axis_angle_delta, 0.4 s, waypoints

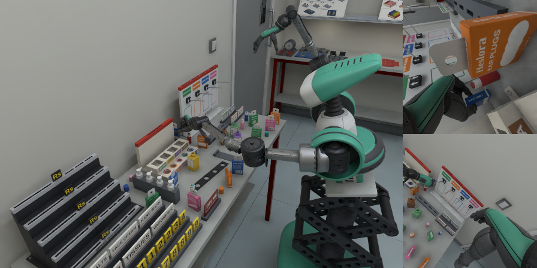R 444 -399 1237, 0 0 -100, 100 0 0, 96, tips 15 -12 123, 21 106 124, 4 106 125, -13 107 122, -28 104 102. L 827 -43 888, 87 9 -49, -5 99 9, 6, tips 15 -31 124, 15 -62 125, 6 -44 65, -10 -41 57, -21 -41 52. Base. Camera 222 1205 1675, 30 -81 -51, -94 -34 -3

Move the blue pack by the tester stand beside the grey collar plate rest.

right position: 0.0 0.0 0.0; thumb: 0.0 0.0 0.0
left position: -1.5 0.0 5.6; rotation: 0.15 0.84 0.52 0.1; gripper: 0.0; thumb: 0.1 -1.0 -0.3; index: 0.2 1.0 -0.3; middle: 0.0 -0.1 -0.2; ring: -0.1 -0.1 -0.1; little: 0.0 0.0 0.0
base: 0.0 0.0 0.0
